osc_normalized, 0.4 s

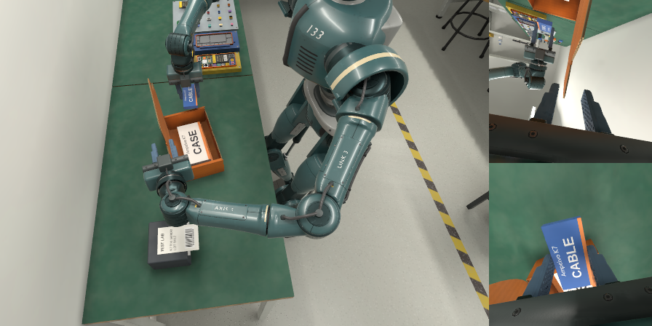R 436 -156 119, -1 1 -100, -99 12 1, 48. L 538 145 260, 5 -98 -21, 100 6 0, 34. Base. Camera 454 647 952, -14 -50 -86, -97 26 0

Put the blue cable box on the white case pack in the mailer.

[0.086, 0.508, -0.003, 0.003, -0.010, 0.231, 0.21, 0.000, 0.000, 0.000, 0.000, 0.000, 0.000, 0.38, 0.000, 0.000, 0.000]
